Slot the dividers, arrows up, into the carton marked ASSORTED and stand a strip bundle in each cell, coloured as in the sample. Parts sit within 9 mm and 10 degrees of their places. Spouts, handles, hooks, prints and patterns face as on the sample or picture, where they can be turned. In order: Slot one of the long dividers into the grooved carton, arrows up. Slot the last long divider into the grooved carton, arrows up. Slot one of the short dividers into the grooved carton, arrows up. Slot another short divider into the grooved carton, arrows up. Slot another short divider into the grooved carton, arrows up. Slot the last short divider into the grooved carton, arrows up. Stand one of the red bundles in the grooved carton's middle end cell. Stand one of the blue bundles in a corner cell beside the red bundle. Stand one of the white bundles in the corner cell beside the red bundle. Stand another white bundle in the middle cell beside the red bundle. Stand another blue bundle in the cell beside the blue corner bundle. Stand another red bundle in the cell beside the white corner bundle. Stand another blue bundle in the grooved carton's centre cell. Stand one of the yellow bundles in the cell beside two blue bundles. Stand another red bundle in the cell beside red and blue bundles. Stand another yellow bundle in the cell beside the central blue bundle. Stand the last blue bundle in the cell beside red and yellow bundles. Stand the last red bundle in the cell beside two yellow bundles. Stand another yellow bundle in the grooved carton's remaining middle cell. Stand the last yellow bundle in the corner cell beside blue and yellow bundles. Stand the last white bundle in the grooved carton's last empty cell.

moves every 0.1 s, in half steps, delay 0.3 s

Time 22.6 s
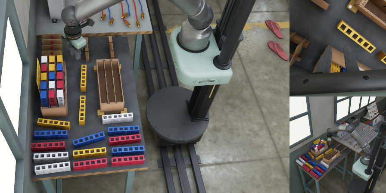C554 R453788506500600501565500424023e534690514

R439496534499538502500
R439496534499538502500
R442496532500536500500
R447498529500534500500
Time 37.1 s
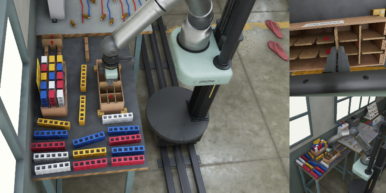C554 R495799474500600500513500401002e559682499

hold
hold
R500504500
R500502500500500500518
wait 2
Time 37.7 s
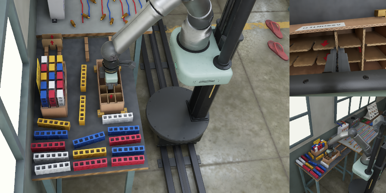C554 R495803474500600500513500401002e558683498

hold
R500494500
R499468502
R493444504e521480516
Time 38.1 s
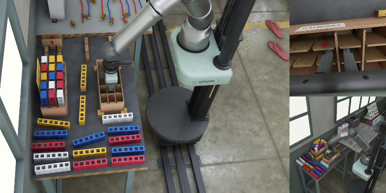C554 R495803474500600500513500401020e558683498

R469446525e504486518
R441460544500498500503
R422476560
R419488566
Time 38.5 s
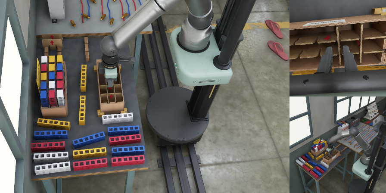C554 R492794476500600500513500401020e560680501

R416494567
R414494566
R414494566
R417494565
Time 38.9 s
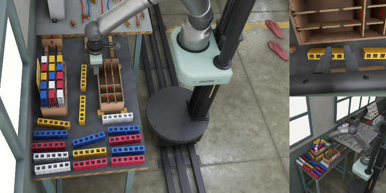C554 R474790490500600500513500401023e550683506

R417494565
R415494564
R415494564e441544522
R416492567
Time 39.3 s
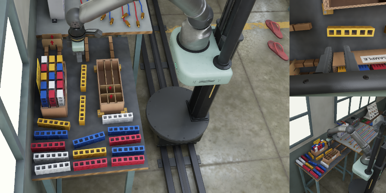C554 R456788505500600500514500401023e536690510

R416494567
R419494564
R432496553
R451496539
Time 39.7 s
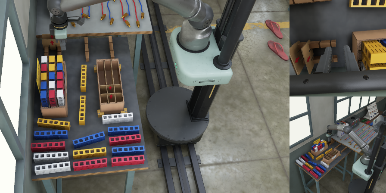C554 R437787520500600500513500401023e523700517

R474498522
hold
hold
hold
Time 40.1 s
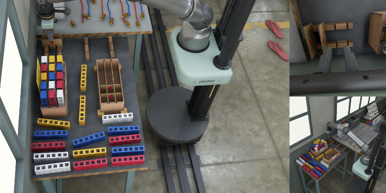C554 R425786529500600500513500401023e514709524

R498500499
R497506510
R496518530
R493530542
R493542542
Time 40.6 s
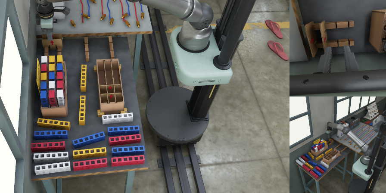C554 R425786529500600500514500401023e514709524

R497548528
R498548514
R499542502
R500538500
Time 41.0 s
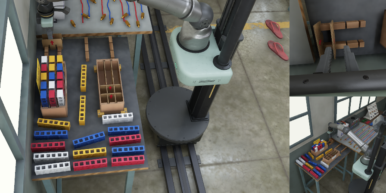C554 R424794537500600500513500401023e511713528

R500528500
R500514500
hold
hold
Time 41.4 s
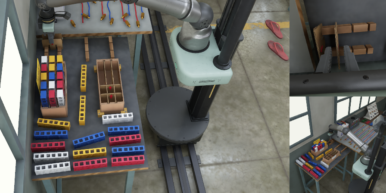C554 R424803538500600500513500401023e509716528

R500498500500500500477
hold
hold
hold
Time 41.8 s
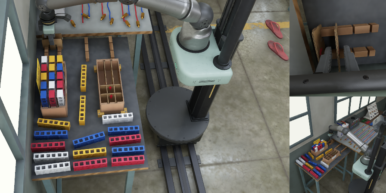C554 R424804538500600500513500401022e509716528

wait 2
R500474500
R505446497
R526436480e530456479
R549442461
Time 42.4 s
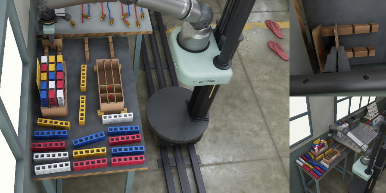C554 R424803538500600500513500401002e510715528

R570456446
R582470441
R585478436
R586478434
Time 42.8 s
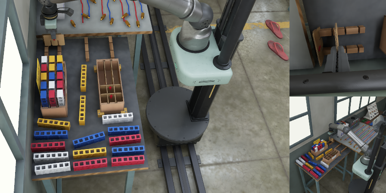C554 R431790532499600500513500401002e520702522

R585478436
R585478436
R585478436
R585482436
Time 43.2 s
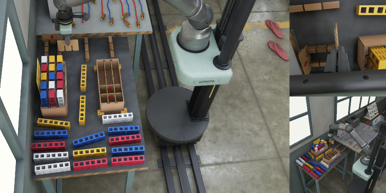C554 R450785518499600500513500401002e536688515

R585488436
R587496436e564472486
R588500434
R583504435
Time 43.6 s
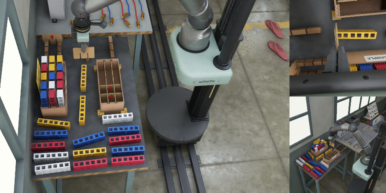C554 R470780504499600500513500401002e551679513

R569504448
R552504460
R528502479
R508500494
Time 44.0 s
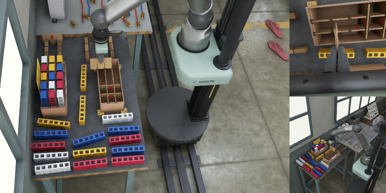C554 R489781490500600500513500401002e563674511

hold
hold
R500514500
R500528500
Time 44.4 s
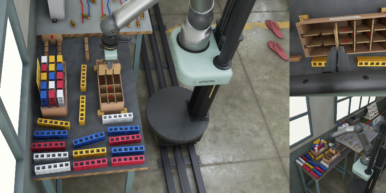C554 R494781486500600500513500401002e565673511

R498532499
R500534500
R500544500
R500554500
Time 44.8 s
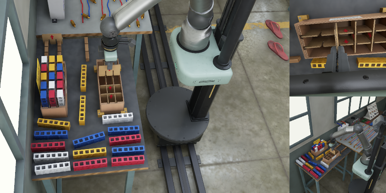C554 R494785486500600500513500401002e564675510

R500562500
R500560500
R500548500
R499534502
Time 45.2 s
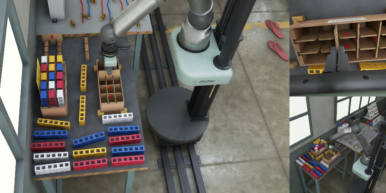C554 R494795486500600500513500401002e559678506

R500518500
R500508500
hold
hold
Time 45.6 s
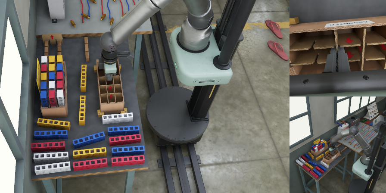C554 R494803486500600500513500401002e556681504

R500504500
R500502500502502501518
hold
R500502500500500500500
hold
R500494500
R498470499
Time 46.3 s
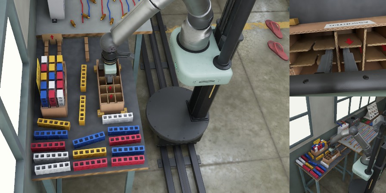C554 R494803486500600501513501401020e556681503

R493446504
R469446523
R441458544500500500503
R425474557e464510511
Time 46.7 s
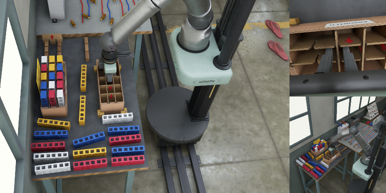C554 R493798486500600500513500401020e559678506

R420488562e453520506
R415494563
R415494564
R417494563
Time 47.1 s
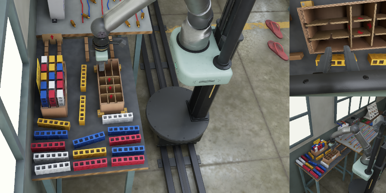C554 R480790496500600500513500401023e551680509

R415496563
R415494563
R417494563
R417494563
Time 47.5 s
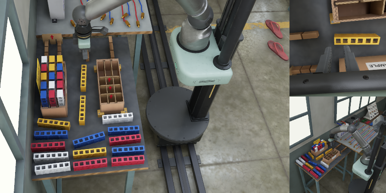C554 R461789510500600500513500401023e538687513

R415494563
R415494563
R418494561
R433496551
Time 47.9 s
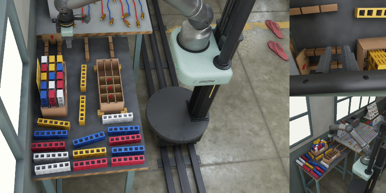C554 R442787524500600500513500401023e524697520

R451496537
R474498520
hold
hold
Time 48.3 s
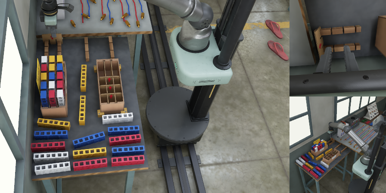C554 R426786536500600500513500401023e513709528

hold
R495510519
R494524538
R495538544
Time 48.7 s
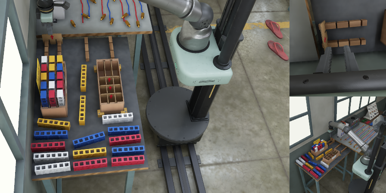C554 R424786537500600500513500401023e512709529

R495544536e485524510
R496546522
R498546508
R500540500
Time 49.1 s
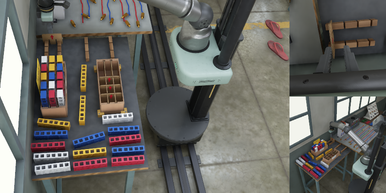C554 R423792545500600500513500401023e510713532

R501536498
R501520498
R500506500
hold
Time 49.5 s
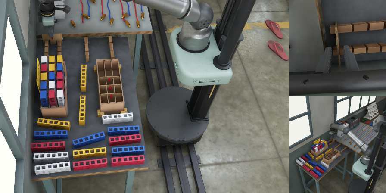C554 R423802547500600500513500401023e508717532

R500500500500500500477
hold
hold
hold
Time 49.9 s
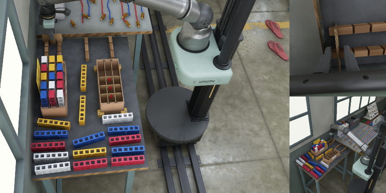C554 R423804547500600500513500401021e508717532

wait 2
R500474500
R505448497
R525438482
R551444464
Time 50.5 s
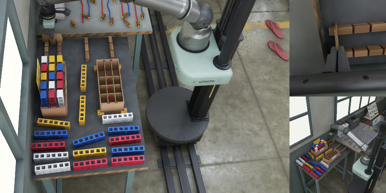C554 R423803547500600500513500401002e508716532

R569456450
R581474443
R585482437
R585482437e568442460
